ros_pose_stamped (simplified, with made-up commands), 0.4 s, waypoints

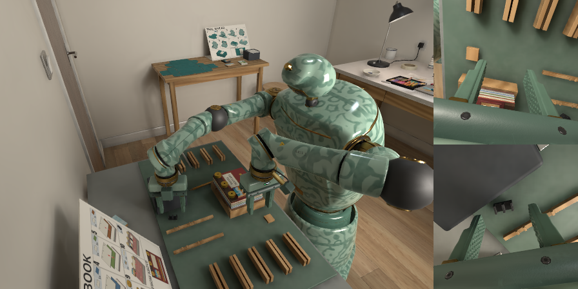R 690 -2 57, 0 1 -100, -92 38 1, 59. L 473 169 129, 0 -1 -100, 100 -1 0, 50. Base. Camera 799 627 699, -33 -77 -54, -91 41 -2
right_pose: {position: {x: 0.6900, y: -0.0023, z: 0.0565}, orientation: {x: -0.555, y: 0.832, z: 0.005, w: 0.000}}
right_gripper: {position: 0.0589}
left_pose: {position: {x: 0.4729, y: 0.1694, z: 0.1293}, orientation: {x: 0.709, y: 0.705, z: -0.006, w: 0.003}}
left_gripper: {position: 0.0502}
base: {forward: 0.0000, left: 0.0000, turn_left: 0.000}

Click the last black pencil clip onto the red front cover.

right_pose: {position: {x: 0.6921, y: -0.0023, z: 0.0433}, orientation: {x: -0.555, y: 0.832, z: 0.005, w: 0.000}}
right_gripper: {position: 0.0408}
left_pose: {position: {x: 0.4728, y: 0.1689, z: 0.1293}, orientation: {x: 0.711, y: 0.703, z: -0.005, w: 0.003}}
base: {forward: 0.0000, left: 0.0001, turn_left: 0.000}
